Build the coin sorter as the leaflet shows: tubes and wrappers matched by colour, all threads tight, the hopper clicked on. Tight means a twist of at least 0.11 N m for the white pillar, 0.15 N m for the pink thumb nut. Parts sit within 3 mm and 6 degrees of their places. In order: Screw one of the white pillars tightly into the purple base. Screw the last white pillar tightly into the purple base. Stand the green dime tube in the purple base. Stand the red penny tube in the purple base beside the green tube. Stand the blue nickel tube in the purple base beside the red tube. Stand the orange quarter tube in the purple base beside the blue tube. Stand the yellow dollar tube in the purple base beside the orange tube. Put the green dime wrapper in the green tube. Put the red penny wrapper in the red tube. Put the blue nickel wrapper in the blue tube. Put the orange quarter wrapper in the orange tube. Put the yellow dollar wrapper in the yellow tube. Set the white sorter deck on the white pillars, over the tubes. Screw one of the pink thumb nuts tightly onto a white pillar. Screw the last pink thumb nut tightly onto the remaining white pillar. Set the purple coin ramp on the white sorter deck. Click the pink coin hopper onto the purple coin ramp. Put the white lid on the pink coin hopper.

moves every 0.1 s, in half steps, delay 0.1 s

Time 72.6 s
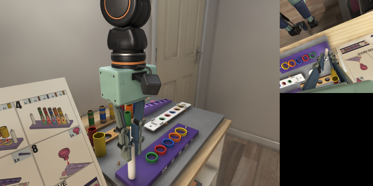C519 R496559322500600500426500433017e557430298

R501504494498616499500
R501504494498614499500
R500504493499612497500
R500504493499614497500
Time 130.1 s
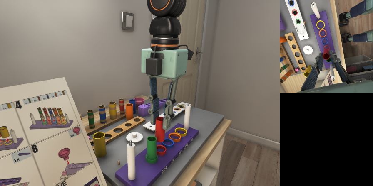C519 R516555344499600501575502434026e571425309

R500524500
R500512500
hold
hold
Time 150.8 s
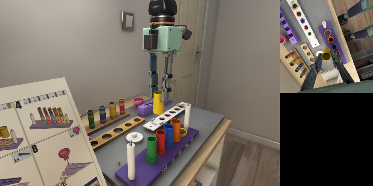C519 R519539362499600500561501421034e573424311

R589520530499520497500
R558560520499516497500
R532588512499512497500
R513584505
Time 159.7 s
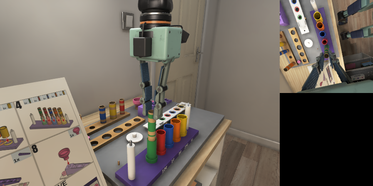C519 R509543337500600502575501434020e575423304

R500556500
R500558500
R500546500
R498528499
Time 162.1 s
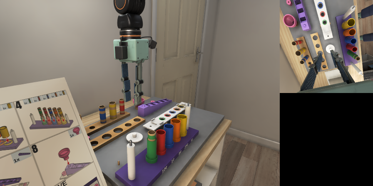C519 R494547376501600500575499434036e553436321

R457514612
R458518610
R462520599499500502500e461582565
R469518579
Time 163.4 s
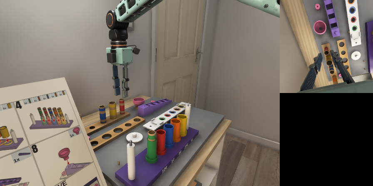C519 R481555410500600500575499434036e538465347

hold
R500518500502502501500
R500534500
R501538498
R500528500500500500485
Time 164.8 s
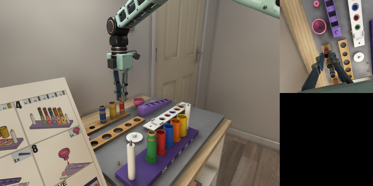C519 R481560410500600500575500433021e538466346

R534462434
R548458412
R556456398
R555460396
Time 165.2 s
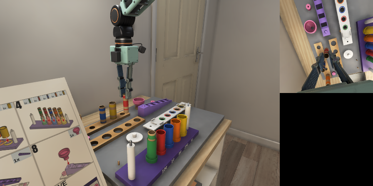C519 R488551397499600501575501433021e544450336

R555464395501498498500e558428423
R555466395e563436426
R558468395e571442435
R560470396498500499500e577450441
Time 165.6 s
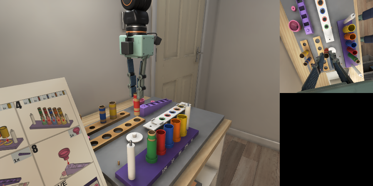C519 R500543374499600502575502434021e558433319

R558476395
R552484401
R542496422
R529508447
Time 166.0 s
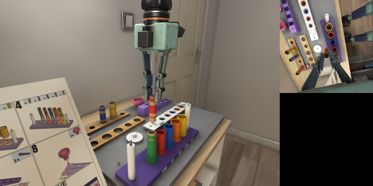C519 R512538352498600502575503434021e576423308

R514516473
R502516492
R498510499
hold
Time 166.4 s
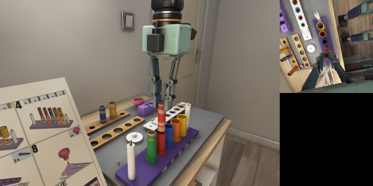C519 R516540345499600502575502434021e580422306

hold
hold
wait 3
R500506500
R499516502
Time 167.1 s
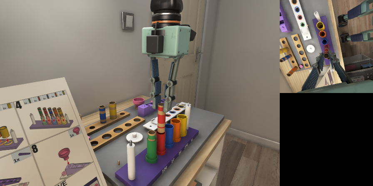C519 R516541345499600501575501434021e579422306

R499532502
R500548500
R500556500
R500556500
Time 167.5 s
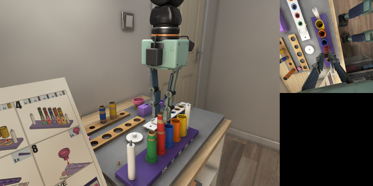C519 R516549345500600501575501434021e575423307

R500542500
R500526500
R500512500
hold
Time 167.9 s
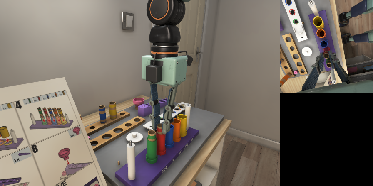C519 R516557345500600501575501434021e569425309

hold
hold
R500500500500500500509
hold
hold
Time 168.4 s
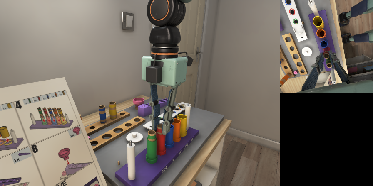C519 R516557345499600501575501434026e569425309

hold
R500492500
R500476500
R489462510
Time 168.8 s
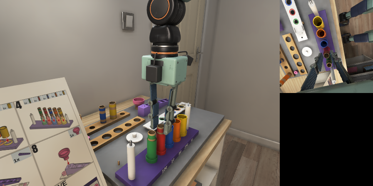C519 R516556345499600501575501434030e569425309

R470456527
R446464547500500500507
R424476564
R410488577498500499500
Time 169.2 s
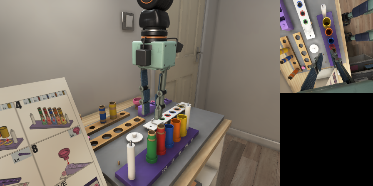C519 R508548352499600501575501434036e569426310

R407498582e415552540
R408504580
R408508580
R411514580
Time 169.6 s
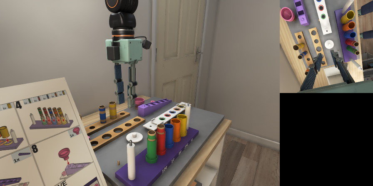C519 R488547369501600500575500434037e551436319

R408520580
R415522573
R431522561500502500500
R451518543
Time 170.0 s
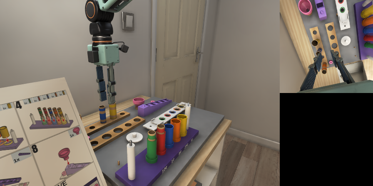C519 R469552386501600500575499434037e537455332

R471516525501500503500
R487510511
hold
hold
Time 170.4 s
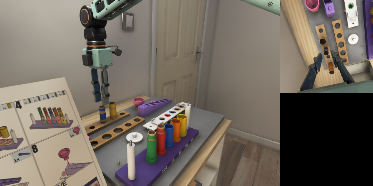C519 R464555390501600499575499434037e532467338

R500500500
hold
hold
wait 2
R499516502502500501500
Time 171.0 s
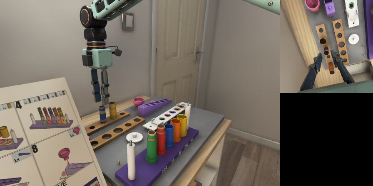C519 R464555390500600500575500434037e532466338

R499532502
R500534500
R500528500502500501486
R500514500
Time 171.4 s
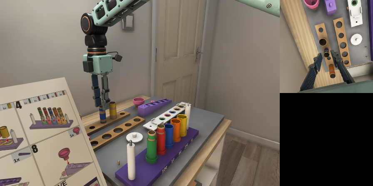C519 R464561391500600501575500434037e531467338

R500504500500500500500
hold
R500500500
hold
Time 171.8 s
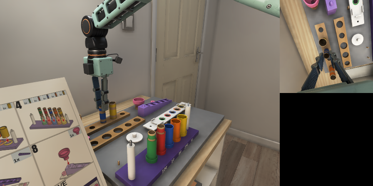C519 R464562391500600501575501434024e531468338

hold
R500486500
R503474499
R515466490
R532468477e519448472
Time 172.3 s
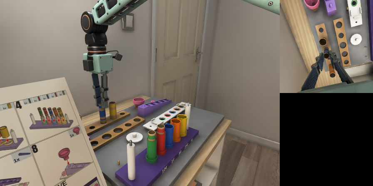C519 R464558390500600501575501434024e531466337

R555462463e535422456
R576460450
R591458440500500500500
R597460439
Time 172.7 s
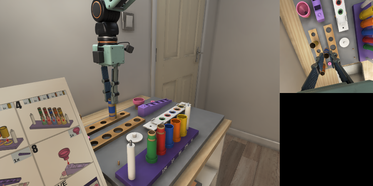C519 R478550382499600501575502434024e539451329

R598462437501500498500
R598464437
R596468436
R597472439498500499500
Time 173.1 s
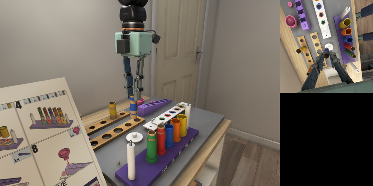C519 R499542368498600502575503434024e558432318

R596476441
R592484443499500497500
R570498456
R545510471499500497500
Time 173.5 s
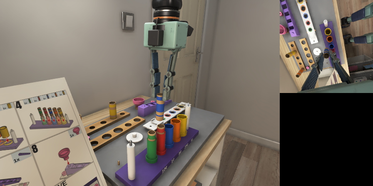C519 R519538355498600503575503434024e578422309

R520516486
R507514497
R500508500
hold
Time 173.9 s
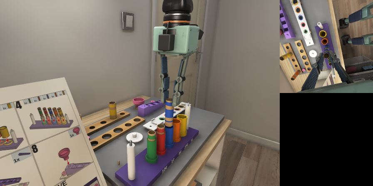C519 R523541352499600502575503434024e583421307

R500500500
hold
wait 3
R500508500
R499516502
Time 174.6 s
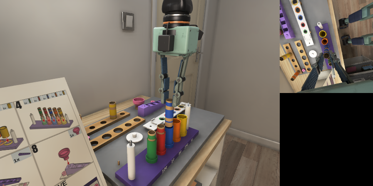C519 R523541352499600502575502434024e582421307

R499532502
R500544500
R500556500
R498558499
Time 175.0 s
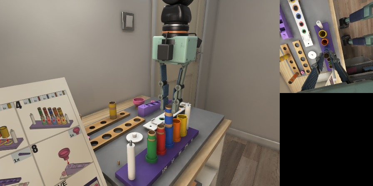C519 R523547353499600502575502434024e578422309

R500548500e466512506
R501530498
R501512498
R500504500
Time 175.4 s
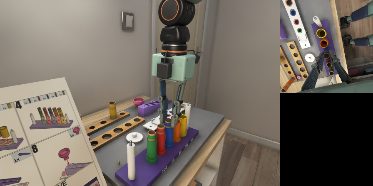C519 R523557352499600502575502434024e571425311

hold
hold
R500500500500500500509
hold
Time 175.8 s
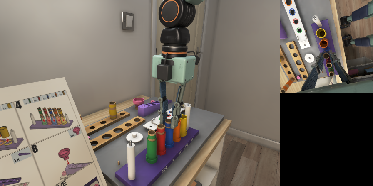C519 R523557352499600502575502434023e571425311

hold
hold
R500498500
R500486500
R496470502
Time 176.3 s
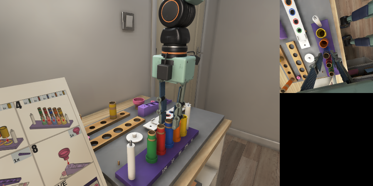C519 R523557352499600502575502434033e571425311

R477458507
R452456511
R420464517
R398474523498500499508
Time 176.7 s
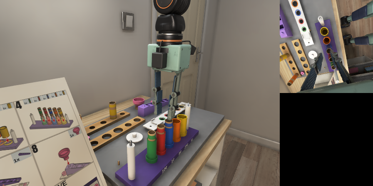C519 R518549354499600502575503434033e573424310

R386486528
R383494528
R386498528
R384502527499500502500
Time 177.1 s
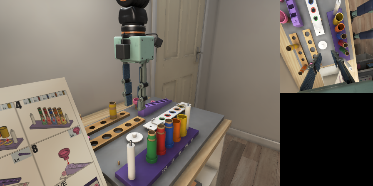C519 R494545360500600501575501434041e557432314

R382508530e416572524
R385512529
R386516528500500500500
R392520529
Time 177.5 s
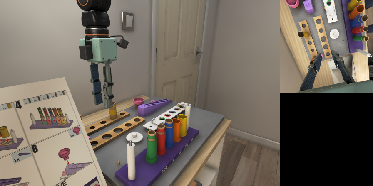C519 R469547365501600501575500434041e539447320

R409528525
R429528518
R456524511
R477518507
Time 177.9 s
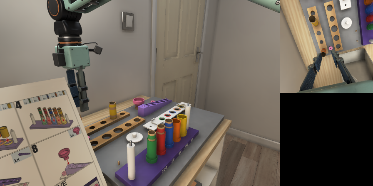C519 R450552370502600500575499434041e525470328

R492510502
hold
hold
hold
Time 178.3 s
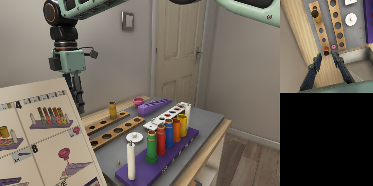C519 R447555371501600500575500434041e524475330

hold
hold
hold
R499504502499516502500
R499510502499530502500
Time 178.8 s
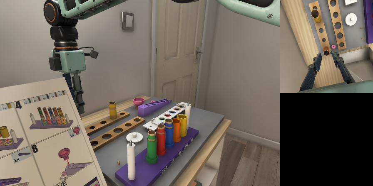C519 R447555371500600500574500433041e524474329

R502522501500528500500
R501532498500522500500
R498530499
R500520500502504501485
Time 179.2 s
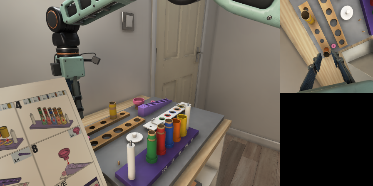C519 R447560371500600500560500420041e523475329

hold
R500500500
hold
hold
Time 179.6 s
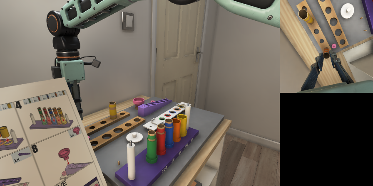C519 R447562371499600501559501419026e523475329

hold
R500488500
R503474499
R517464499
R540464496500498500500
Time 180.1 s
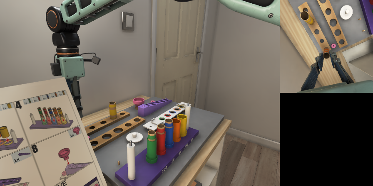C519 R447558371499600501559501419026e523474328

R571458491500496500500
R594454486500492500500
R610450486500492500500e574392465
R616454485499492497500
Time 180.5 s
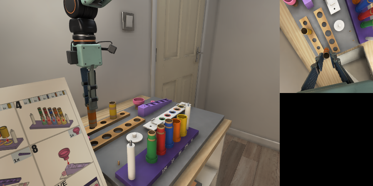C519 R461550369499600501562502421026e533455324

R614458484499492497500
R618460486501492498500
R620462485501492498500
R620466485499492497500
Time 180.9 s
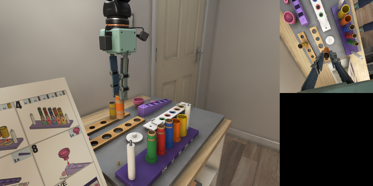C519 R489540366498600502567503426026e552436317

R619472487499492497500
R619478487499490497500
R618490486499490497500
R608502487499492497500
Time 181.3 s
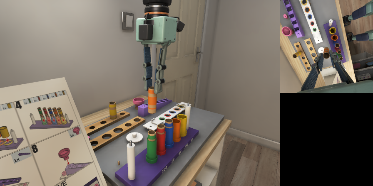C519 R515534362497600502572503430026e574424311

R577520492499494497500
R546532497499496497500
R519530500
R504520500
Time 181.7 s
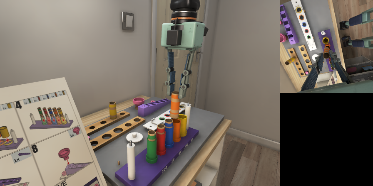C519 R529539361498600501575503433026e585421308

R500512500
hold
hold
hold
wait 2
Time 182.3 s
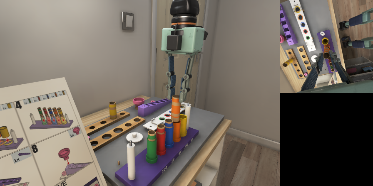C519 R529541361498600501575502433026e583421309

hold
R503506499
R504514498
R503528499
R500542500
R498556499
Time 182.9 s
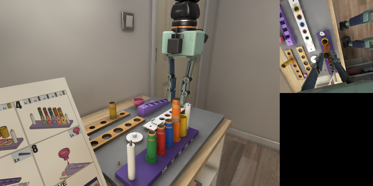C519 R530544361498600501574502433026e582422310

R498560499
R500550500
R500530500
R500514500
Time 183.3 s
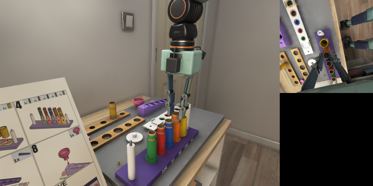C519 R530556360499600501574502433026e575424314

hold
hold
hold
R500500500500500500510
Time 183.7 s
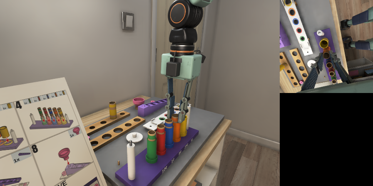C519 R530557360499600501575502433026e574425314

hold
hold
hold
R500498500
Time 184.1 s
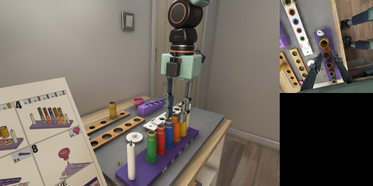C519 R530557360499600501575502433036e574425314

R500484500
R496470502
R477460515e498498492
R454458531498500499507
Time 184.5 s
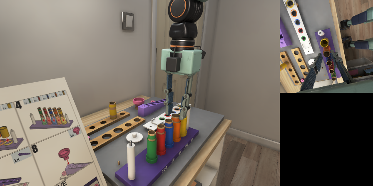C519 R529553361498600501574502433036e575424313

R426468549
R408482564
R400494571
R399502568500500500500
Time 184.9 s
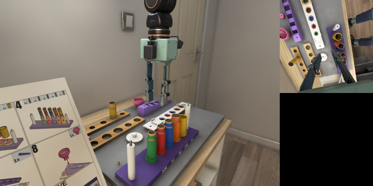C519 R512547373499600500574501433043e566428317

R401508569
R400512571
R398516570500500500500e425582551
R404520568e430592551
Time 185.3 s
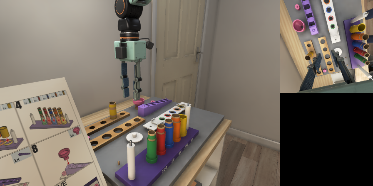C519 R491549387501600500574499433043e549441328

R416524559
R435522547
R458516531
R476514516
